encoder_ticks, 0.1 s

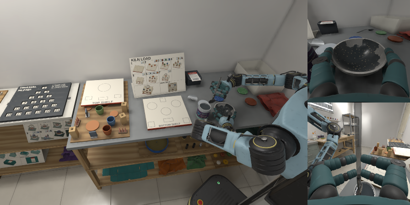R joints 38 60 -61 95 -15 55 161, 456 -106 235, 7 100 1, 100 -7 0, 4, tips 19 -10 108, 19 10 108, -19 10 108, -19 -10 108. L joints 59 -1 -130 85 -44 -57 -145, 375 -193 51, 61 -77 -21, -79 -62 0, 112, tips 19 66 131, 19 -66 131, -19 -66 131, -19 66 131. Torso joints 804. Base. Camera 101 667 918, 53 -45 -72, -63 -78 2
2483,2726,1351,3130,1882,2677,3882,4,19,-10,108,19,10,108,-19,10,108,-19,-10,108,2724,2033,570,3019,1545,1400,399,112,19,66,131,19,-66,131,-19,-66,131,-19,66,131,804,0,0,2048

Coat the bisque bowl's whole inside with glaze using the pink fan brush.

2398,2841,1380,3185,1953,2706,3804,0,19,-5,105,19,2,102,-19,2,101,-19,-1,101,2724,2033,569,3016,1546,1403,400,112,17,66,131,19,-65,132,-19,-67,131,-19,67,131,803,0,0,2048
